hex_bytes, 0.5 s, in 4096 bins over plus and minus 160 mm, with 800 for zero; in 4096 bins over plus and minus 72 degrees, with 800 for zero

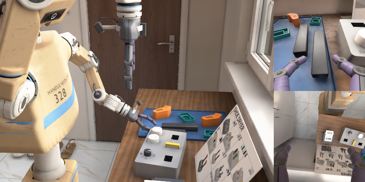R -19 263 762, 0 100 0, 5 0 100, 126, tips 0 -74 146, 0 74 147. L 75 737 1348, 86 50 -13, -15 -1 -99, 58, tips 0 37 146, 0 -37 146. Base. Camera 1626, 0 38 93, 100 1 0

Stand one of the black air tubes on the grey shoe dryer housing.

7FC80080180080080000080080080080080080077A8078E4800800800BF68007388028008B8800800800800
